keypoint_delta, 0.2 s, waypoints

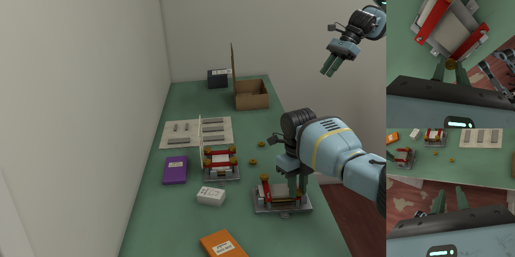R 442 438 1285, -62 76 -19, -30 0 95, 26. L 224 620 837, 0 100 0, 89 0 45, 24. Base. Camera 1506, -5 43 90, 99 11 0

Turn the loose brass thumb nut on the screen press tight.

R500500500 L500500500500500479499500523 B500500500
